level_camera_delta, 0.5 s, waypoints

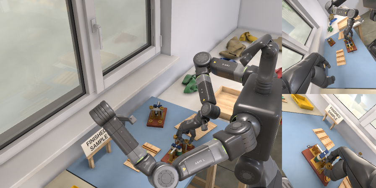R 193 1070 1196, 0 100 -1, -97 0 25, 17, tips 15 29 124, 23 59 125, 6 64 123, -10 40 65, -21 39 59. L -115 823 954, 0 100 1, -25 1 -97, 17, tips 15 -24 124, 15 -69 126, 7 -43 74, -10 -40 66, -21 -40 59. Base. Camera 1167, -2 54 84, 100 4 0

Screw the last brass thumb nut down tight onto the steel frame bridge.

R502502502501527499483t504530487i497486495m500490497r500500494l501501495 L500500500500500500501t500500500i500500500m500500499r500500500l500500500
